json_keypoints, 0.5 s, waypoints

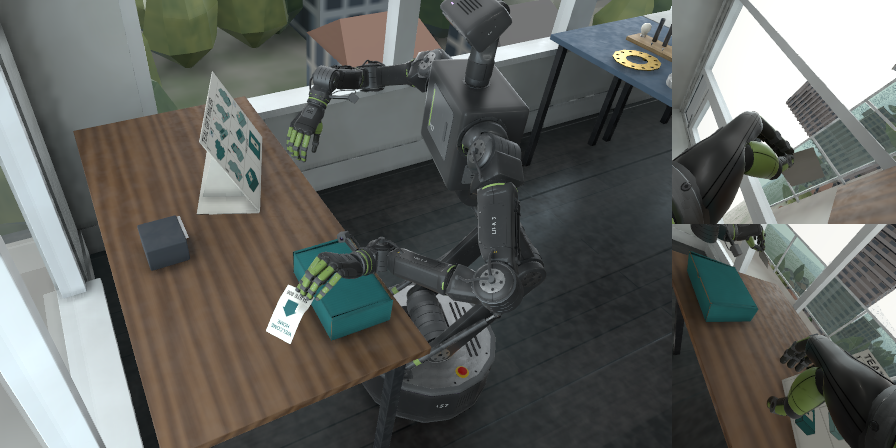R 431 -147 189, 9 12 -99, 59 79 15, 55, tips 15 12 124, 21 82 126, 4 82 125, -12 82 121, -28 84 109. L 507 404 209, 78 47 -40, -36 -19 -91, 0, tips 16 -39 124, 21 -50 126, 4 -51 125, -12 -49 121, -28 -49 110. Base. Camera 595 1220 1134, -14 -73 -66, -99 15 3
{"right": {"points": [420.2, -161.7, 307.3, 408.8, -176.7, 183.0, 453.3, -116.9, 194.5], "thumb": [15.0, 11.6, 124.4], "index": [21.1, 81.7, 125.7], "middle": [3.9, 82.3, 125.5], "ring": [-12.1, 82.3, 121.5], "little": [-27.6, 84.3, 109.0]}, "left": {"points": [413.2, 346.7, 257.7, 503.6, 401.6, 200.0, 510.7, 405.5, 218.2], "thumb": [15.6, -39.2, 124.2], "index": [21.1, -50.3, 125.6], "middle": [4.4, -51.2, 124.8], "ring": [-12.0, -49.5, 120.8], "little": [-27.8, -49.2, 109.5]}, "base": [0.0, 0.0, 0.000]}

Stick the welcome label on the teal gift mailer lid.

{"right": {"points": [420.4, -162.6, 307.1, 409.1, -177.4, 182.7, 453.6, -117.6, 194.4], "thumb": [15.3, 11.9, 124.4], "index": [21.0, 81.1, 125.9], "middle": [3.9, 81.4, 125.5], "ring": [-12.2, 83.0, 121.5], "little": [-27.8, 84.9, 109.1]}, "left": {"points": [413.7, 345.8, 257.7, 503.9, 400.8, 200.1, 511.0, 404.7, 218.4], "thumb": [16.8, -45.6, 122.2], "index": [20.6, -46.3, 124.5], "middle": [4.6, -49.8, 124.4], "little": [-27.7, -49.2, 109.5]}, "base": [-43.0, 24.4, 0.223]}
